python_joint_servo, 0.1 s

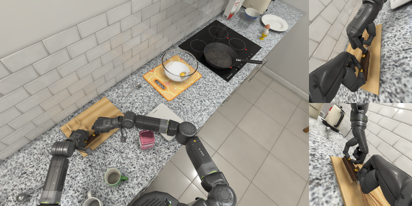R joints 81 20 -78 68 97 -30 -23, 642 52 58, 25 39 -89, 48 75 46, 0, tips 21 44 80, 18 44 123, 6 43 74, -10 40 66, -22 39 60. L joints 89 32 -81 69 89 -58 -9, 631 129 47, 0 0 -100, -71 70 0, 3, tips 18 -33 107, 18 -59 108, 6 -44 67, -10 -41 60, -22 -40 54. Torso joints 272. Base. Camera 195 91 1046, 37 -37 -85, -58 -81 10
right.servo_j([1.408, 0.348, -1.363, 1.183, 1.693, -0.522, -0.402])
right.gripper.move(0.000)
right.move_thumb(0.021, 0.044, 0.080)
right.move_index(0.018, 0.044, 0.123)
right.move_middle(0.006, 0.043, 0.074)
right.move_ring(-0.010, 0.040, 0.066)
right.move_little(-0.022, 0.039, 0.060)
left.servo_j([1.550, 0.553, -1.420, 1.211, 1.560, -1.012, -0.157])
left.gripper.move(0.003)
left.move_thumb(0.018, -0.033, 0.107)
left.move_index(0.018, -0.059, 0.108)
left.move_middle(0.006, -0.044, 0.067)
left.move_ring(-0.010, -0.041, 0.060)
left.move_little(-0.022, -0.040, 0.054)
torso.move(0.272)
base.move(0.000, 0.000, 0.000)

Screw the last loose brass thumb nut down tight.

right.servo_j([1.392, 0.342, -1.373, 1.168, 1.691, -0.527, -0.417])
right.move_thumb(0.022, 0.044, 0.080)
right.move_index(0.020, 0.035, 0.118)
right.move_ring(-0.010, 0.040, 0.067)
left.servo_j([1.517, 0.441, -1.302, 0.924, 1.802, -1.213, -0.798])
left.gripper.move(0.000)
left.move_thumb(0.019, -0.044, 0.101)
left.move_index(0.020, -0.048, 0.103)
left.move_middle(0.006, -0.044, 0.065)
left.move_ring(-0.010, -0.041, 0.059)
left.move_little(-0.022, -0.040, 0.053)
